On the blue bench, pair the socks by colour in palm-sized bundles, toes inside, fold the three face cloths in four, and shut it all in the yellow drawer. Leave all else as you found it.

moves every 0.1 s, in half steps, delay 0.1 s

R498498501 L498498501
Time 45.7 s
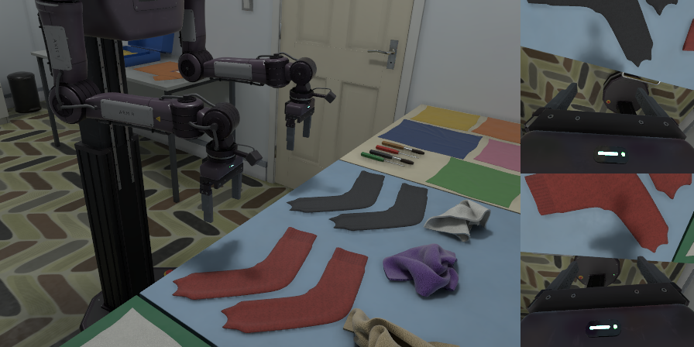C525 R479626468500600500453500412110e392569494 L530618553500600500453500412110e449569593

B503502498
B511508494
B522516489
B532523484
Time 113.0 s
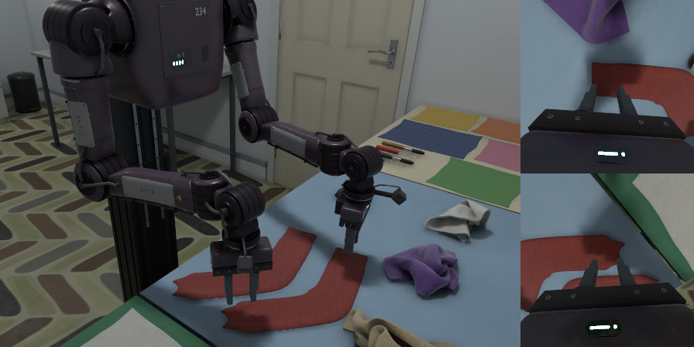C525 R492646413500600500402500480035e414601459 L555646459500600500458500409037e499595530

R502550503 L497550502
R501528502 L498526501
R498514501 L498512501
R498508501 L498506501499500498497
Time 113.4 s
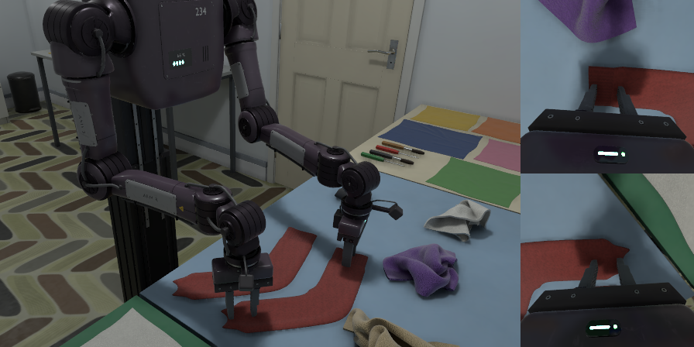C525 R492656413500600500402500480035e415601461 L555656459500600500458500409037e498595530

L498504501500500500508
hold
hold
L498504504500500500500
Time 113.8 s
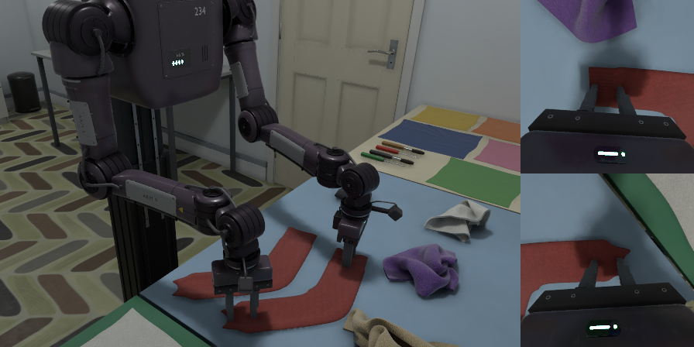C525 R492656413500600500402500480035e416601461 L555656459500600500458500409035e499595530

hold
hold
R501502502500500500492 L497504499500500500492
R502502503500500500490 L496504498500500500490
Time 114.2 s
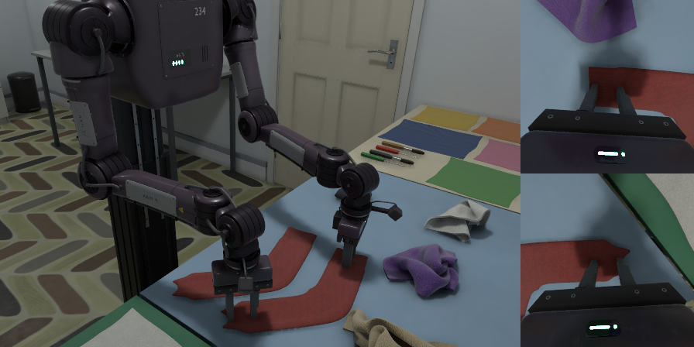C525 R492656413500600500402500480035e416601461 L555656459500600500458500409035e499595530

R505502504 L496504498
R505502504 L495504496
R504502502500500500490 L495504496500500500490
R504502502500500500490 L495504496500500500490
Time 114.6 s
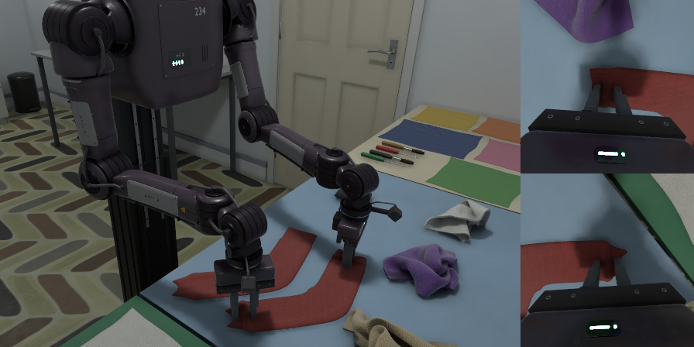C525 R494656414500600500402500480022e416601461 L555656458501600500458500409018e499595530

R504502502500500500490 L496504498501500502495
R504502502500500500492 L495504496501500502492
R504502502 L495504496
R504502502501500502495 L495504496
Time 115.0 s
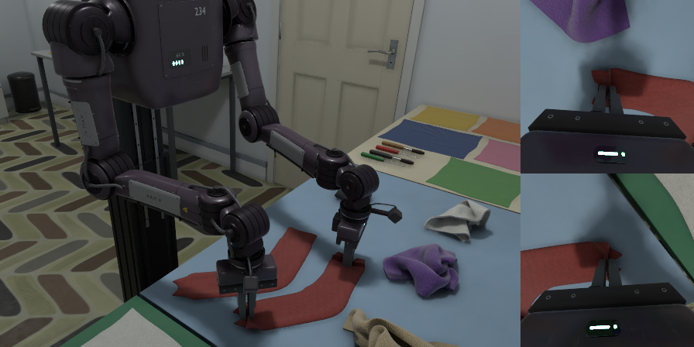C525 R495656414501600500402501480005e417601461 L554656457500600500458500409006e499594529

R505502504 L495504496
R505502504 L495504496
hold
hold
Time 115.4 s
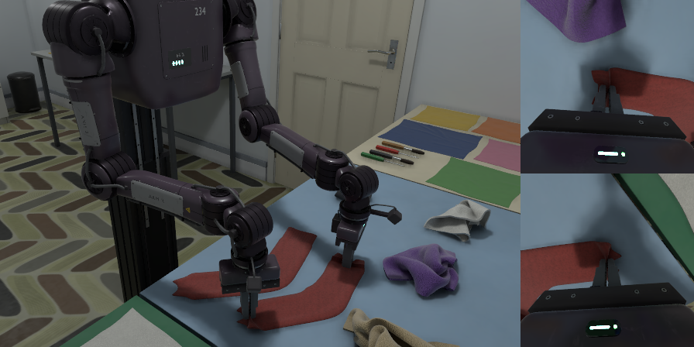C525 R496656414500600500402500480003e418600460 L554656456500600500458500409006e499594528

hold
R498482504 L495484503
R496462505 L493464505
R493452505 L495454506497500499495
R490452507 L491452508
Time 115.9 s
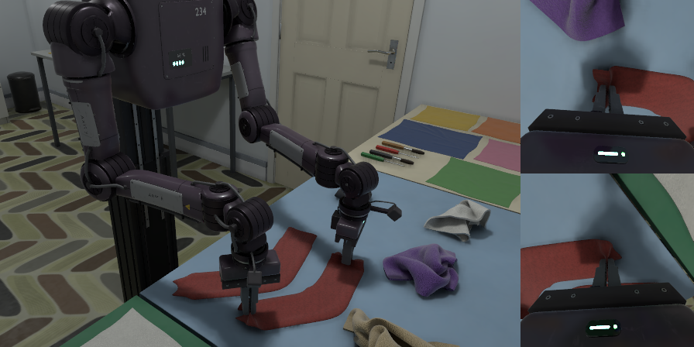C525 R496653414500600500402500480003e417601459 L553653456500600500458500409006e499594529

R490454510 L488454511500500500500
R488456511 L488456511
R486458512 L488458511
R485460513 L485460513
